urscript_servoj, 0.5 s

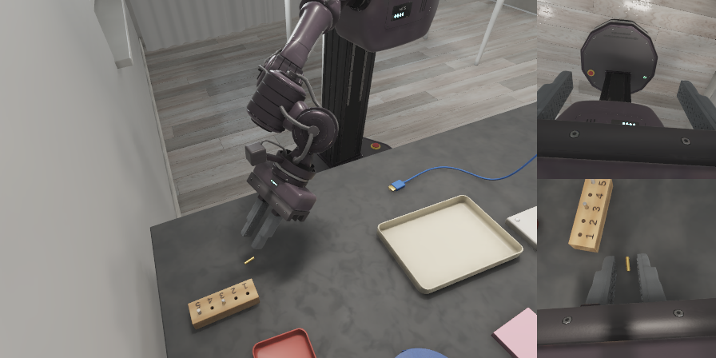R joints 46 52 0 61 -76 -86 124, 533 -686 63, 11 -65 -75, -99 -17 1, 22. L joints 170 10 -111 102 -62 75 -172, 307 -24 313, 0 0 -100, 0 -100 0, 110. Torso joints 562. Camera 856 -777 525, -66 27 -70, 44 89 -8
servoj([0.8055, 0.9120, 0.0017, 1.0627, -1.3250, -1.4926, 2.1628]) # right
rq_move(205) # right
servoj([2.9632, 0.1660, -1.9379, 1.7809, -1.0811, 1.3142, -3.0084]) # left
rq_move(0) # left
set_torso([0.562])

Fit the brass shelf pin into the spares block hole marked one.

servoj([0.6945, 0.9948, -0.1305, 1.1618, -1.1601, -1.3940, 2.1765]) # right
